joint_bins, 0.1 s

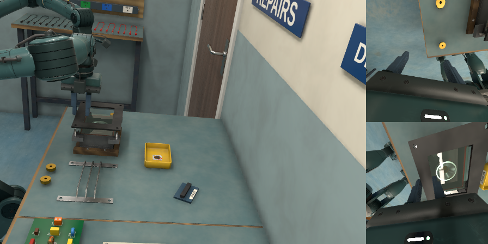R joints 106 19 -104 102 -76 79 2, 406 -24 106, -1 0 -100, 98 -20 -1, 27. L joints 111 52 -106 112 102 -85 -154, 420 212 128, 0 -1 -100, -54 -84 1, 88. Torso joints 314. Base. Camera 358 -1065 623, 31 84 -45, 95 -28 13

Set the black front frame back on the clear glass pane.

127 128 128 128 127 127 128 40 128 128 128 128 128 128 128 203 128 128 128 128
